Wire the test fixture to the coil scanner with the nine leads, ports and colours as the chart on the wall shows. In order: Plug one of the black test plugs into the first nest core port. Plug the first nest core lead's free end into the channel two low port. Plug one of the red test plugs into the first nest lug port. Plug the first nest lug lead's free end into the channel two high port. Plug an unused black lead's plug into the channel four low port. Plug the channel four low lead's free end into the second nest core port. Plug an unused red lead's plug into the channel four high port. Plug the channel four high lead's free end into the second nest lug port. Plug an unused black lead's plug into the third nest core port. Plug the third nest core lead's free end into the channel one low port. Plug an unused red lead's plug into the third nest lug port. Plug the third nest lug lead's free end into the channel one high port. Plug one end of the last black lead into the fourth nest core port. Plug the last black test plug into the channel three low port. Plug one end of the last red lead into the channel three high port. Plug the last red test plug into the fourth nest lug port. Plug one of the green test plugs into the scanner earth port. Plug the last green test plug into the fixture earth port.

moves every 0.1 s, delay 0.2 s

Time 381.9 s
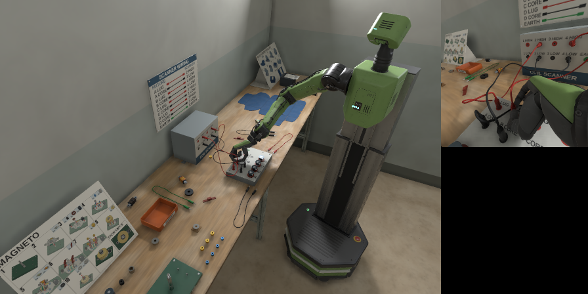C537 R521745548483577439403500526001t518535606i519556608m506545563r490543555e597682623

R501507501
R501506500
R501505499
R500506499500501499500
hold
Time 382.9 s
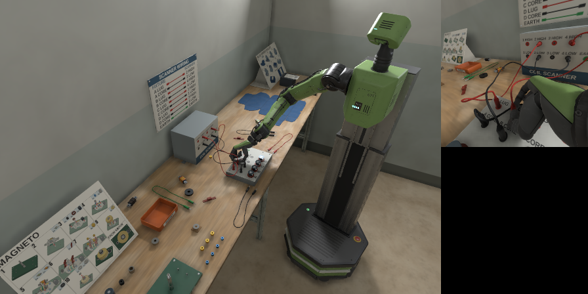C537 R521745548484578440403499525001t519535607i520557608m506545563r490543555e597682623

R501500499t500496501i499504500
Rt500494501i499508500m500499503r500499503
Rt499498499i498506499m500499507r500498506
Rm500498507r500497507
R500500501i499500500m500499507r500498506
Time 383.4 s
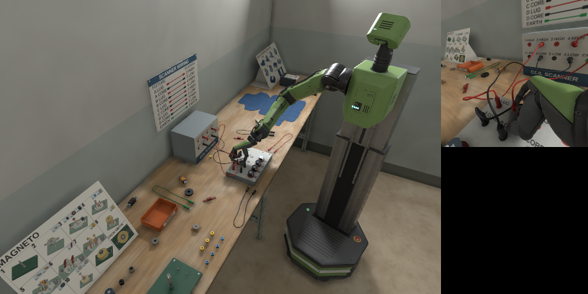C537 R521745547484578440403499524010t518529608i519563608m506544564r490542557e597682623

R500499501m500500505r500499505
hold
R500500500m500501502
hold
R500500500
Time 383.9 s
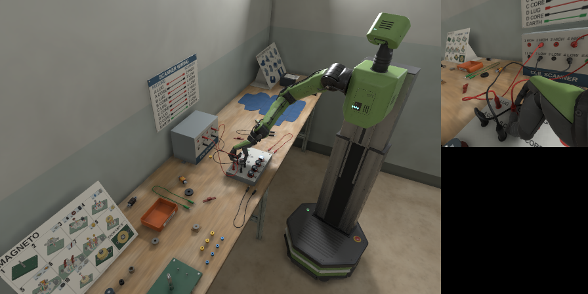C537 R521745548484578440403499524010t518529606i517565608m507544574r490540566e597681623

R500496505501500499500t500498500i500502499
R501490513502501498500
R503485520503501497500i500502500
R504482523504502495500
R506480521506504495500
R508480517509507496500
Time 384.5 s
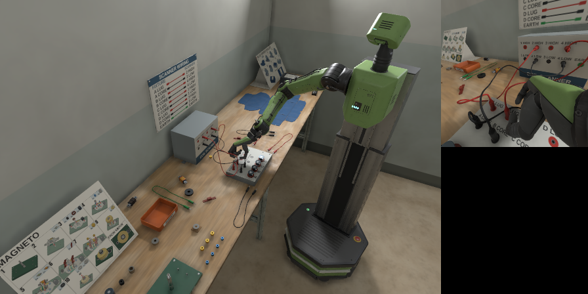C537 R522741555486581443403501525012t518528606i517567608m506544574r490540566e589665630

R510482514510510499500e468449492
R514483513511511501500e473460488
R520484512511511503500e478468486
R526485511510510504500e485480489
R527484513510509505500e485482487
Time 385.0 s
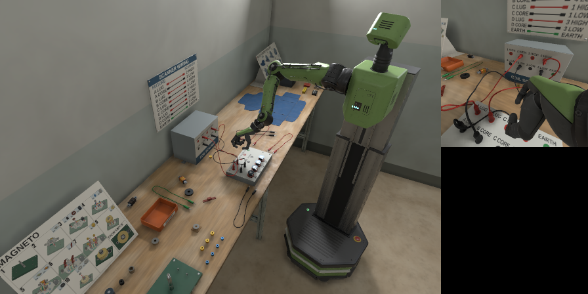C537 R527731564480590460409498541013t518528606i517567608m506544574r490540566e574641626

R523482516512507506500e479477479
R511480517513505508500e485486484
R494479517515504511500e496496495
R482477517516503512500e501501501
R478475515516503511500e501500501
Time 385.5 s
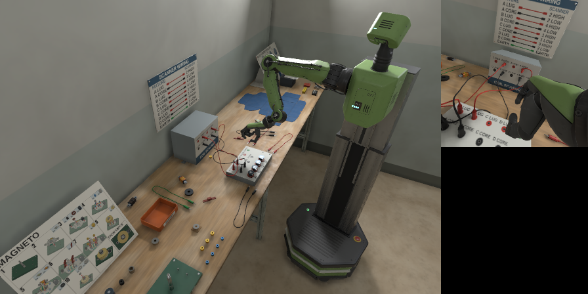C537 R535721572465592483417477550013t518528606i517567608m506544574r490540566e566632619

R477473513516502510500e500498500
R478471510517502509500
R479469507518501507500
R481468504519501505500
R483468502518500503500
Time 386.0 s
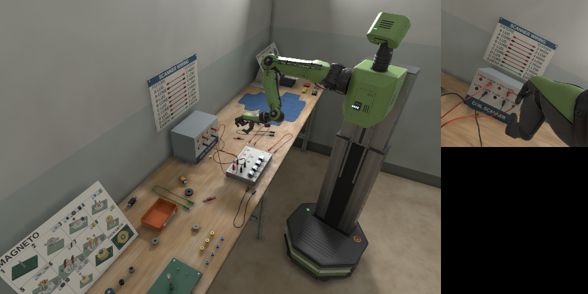C537 R523706580448584513426447541013t518528606i517567608m506544574r490540566e567632619

R486469498518499501500
R488470494517497499500
R490472491516496498500
R492473490515495497500
R493473489515495496500
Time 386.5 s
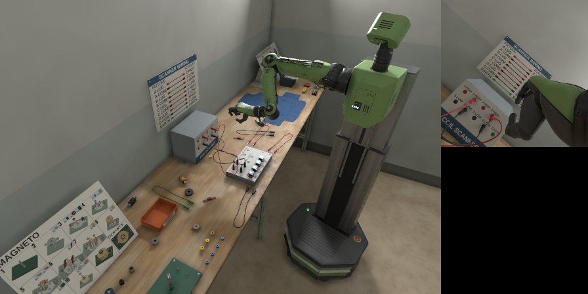C537 R514689579445574538426436520013t518528606i517567608m506544574r490540566e567632620

R494474488515494495500
R495474487515493495500
R495475488514493496500
R496477489512494497500
R498480491510494498500
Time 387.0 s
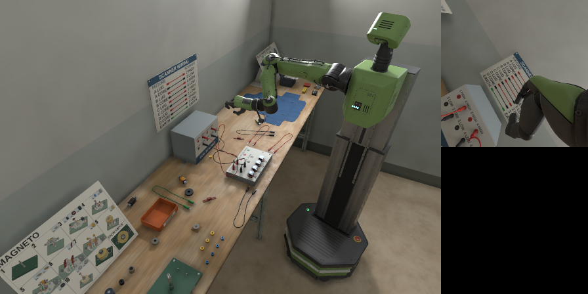C537 R511674574446566552420440493013t518528606i517567608m506544574r490540566e567633620

R498484493508495499500
R499490496505497499500
R500496498
hold
hold
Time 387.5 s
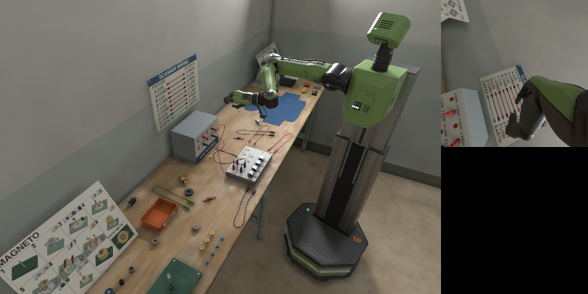C537 R510666570444560557419445479013t518528606i517567608m506544574r490540566e567633620

hold
hold
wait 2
B500500505
B500500518
R500499499 B500500536
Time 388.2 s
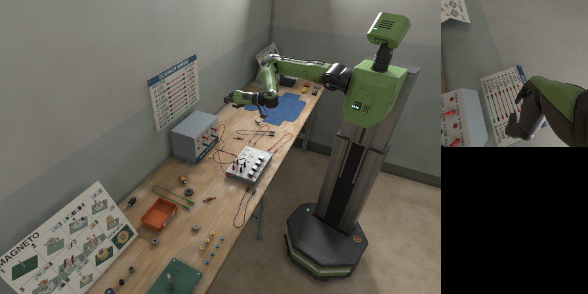C537 R510666569444560557419445478013t518528606i517567608m506544574r490540566e567633619

R500499497 B500500551
B500500559
B500500559
R501500500500500500500 B500500552
B500500539
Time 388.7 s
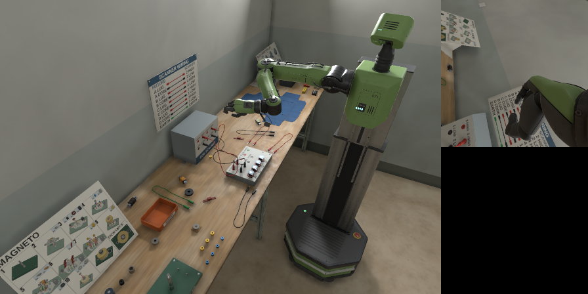C537 R509666538434560545425445464013t518528606i517567608m506544574r490540566e556633598

B500500520
R500500501 B502500505
B508500499
B517500498
B525500499
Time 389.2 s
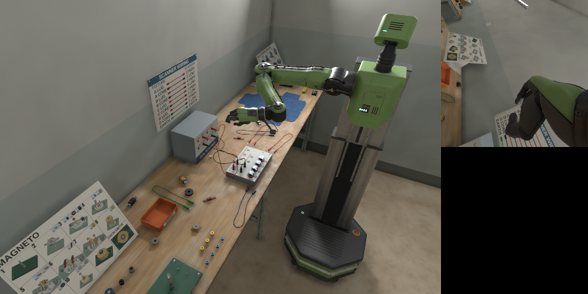C537 R510666525431560540428445458013t518528606i517567608m506544574r490540566e552633588

R498501496501500500500 B533500499
R499501498 B540500499
B547500499
B553500499
B558500499
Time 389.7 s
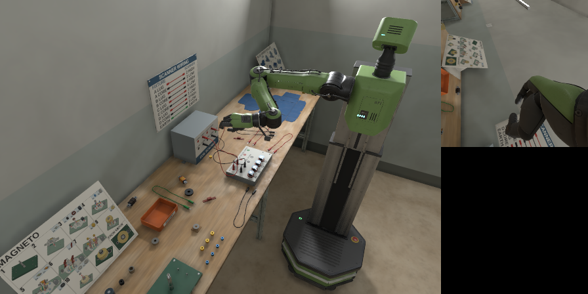C537 R501666509431560541428445458013t518528606i517567608m506544574r490540566e543633571

B562500499
B566500499
B568500499
B570500498
B570500498
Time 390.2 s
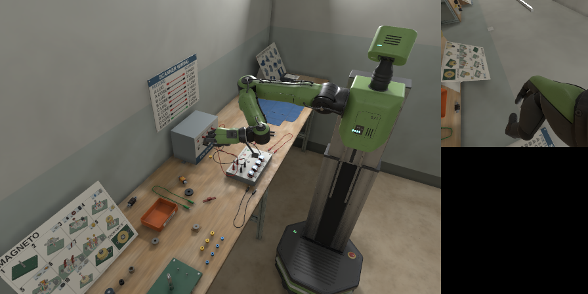C537 R485666479431560541427445458013t518528606i517567608m506544574r490540566e527633541

B570500498
B568500499
B565500499
B561500499
B557500499
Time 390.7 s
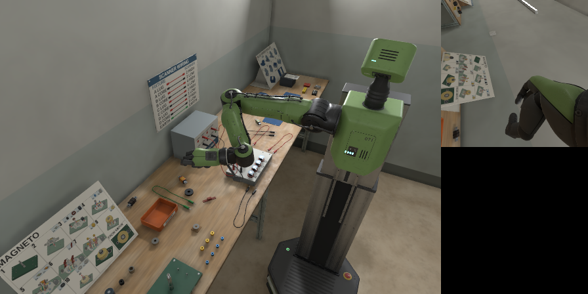C537 R466666446431560542427445459013t518528606i517567608m506544574r490540566e510633509

B551500499
B545500499
B539500499
B531500499
B523500500
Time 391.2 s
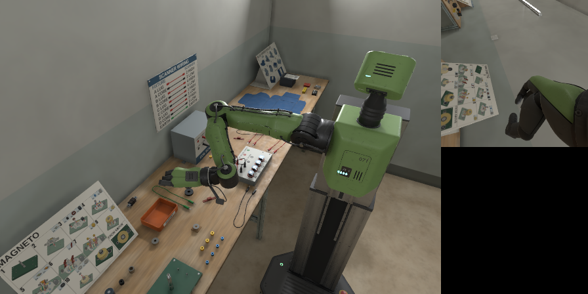C537 R453666423432560542427445459013t518528606i517567608m506544574r490540566e497633486

B515500500
B507500500
B501500497
B499500491
B500500481
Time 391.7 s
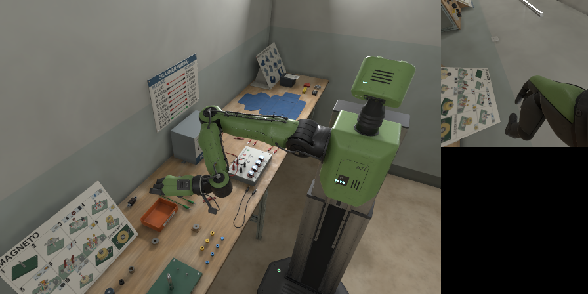C537 R450666417432560542427445459013t518528606i517567608m506544574r490540566e493633480

B500500473
B500500465
R500500501 B500500458
B500500450
B500500444
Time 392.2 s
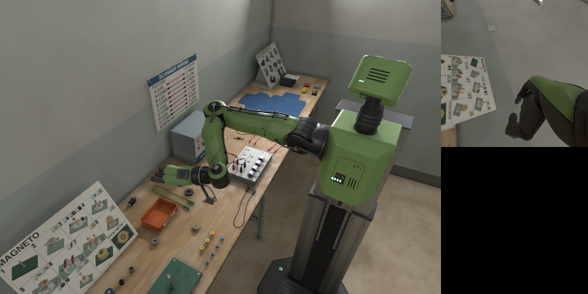C537 R448666436437560549423445468013t518528606i517567608m506544574r490540566e499633493

R500500501500500500500 B500500438
R500500500 B500500433
B500500428
B500500425
B500500422
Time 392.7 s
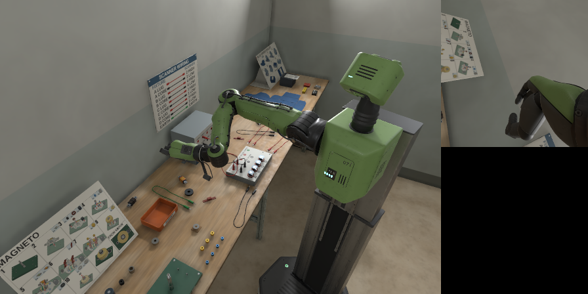C537 R453666477451560563417445487013t518528606i517567608m506544574r490540566e515633520

B500500419
B500500418
B500500418
B500500419
B500500419
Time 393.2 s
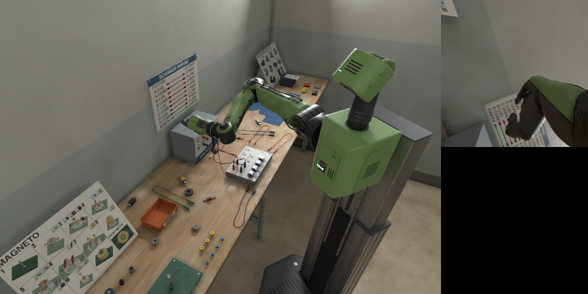C537 R472666525472560575417445513013t518528606i517567608m506544574r490540566e544633547

B500500421
B500500425
B500500429
B500500433
B500500439
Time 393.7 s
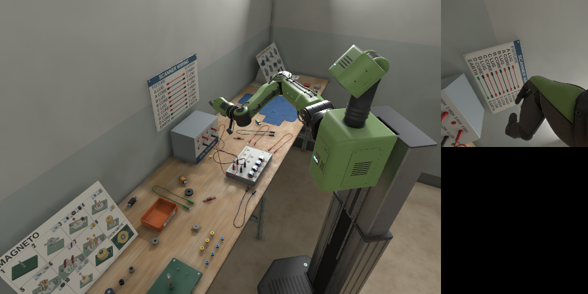C537 R503666563495560580425445536013t518528606i517567608m506544574r490540566e579633563

B500500445
B500500452
B500500459
B500500467
B500500474
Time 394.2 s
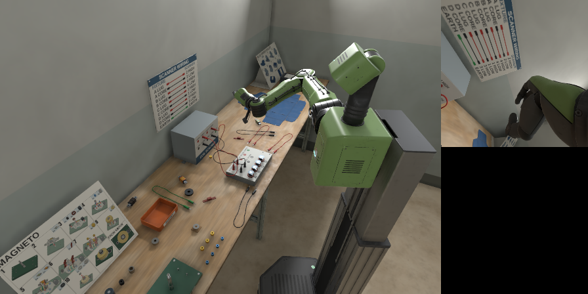C537 R530666583511560579433445551013t518528606i517567608m506544574r490540566e604633568

B500500482
R499499499 B500500490
hold
hold
hold
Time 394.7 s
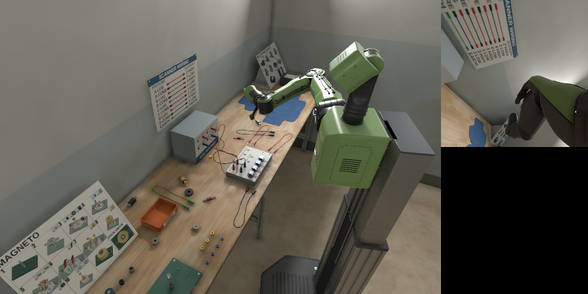C537 R539666588516560579437445554013t518528606i517567608m506544574r490540566e612633568

R500501500 B500500500
R500505500e500506500
R500511500e500513500
R500517500e500519500
R499522500e500519500
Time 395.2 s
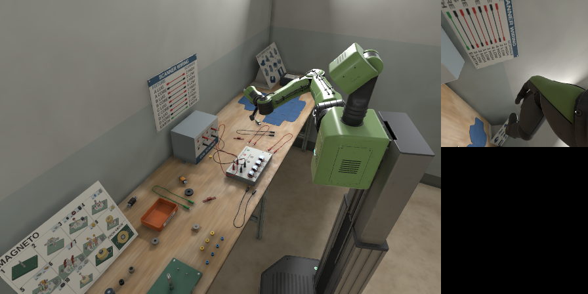C537 R539668588516560579437445555013t518528606i517567608m506544574r490540566e612636568

R499527499e499518500
R500527499e499519500
R500523499e500522500
R499522499e500523500
R499522499e500523500
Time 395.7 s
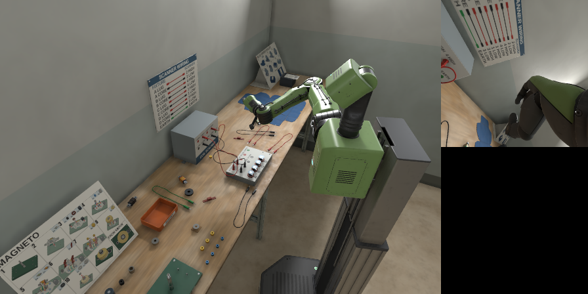C537 R539682588515560579436445554013t518528606i517567608m506544574r490540566e612647569

R499523500e500522500
R499522500e500523500
R499522499e500523500
R500522499e500523500
R500523499e500522500
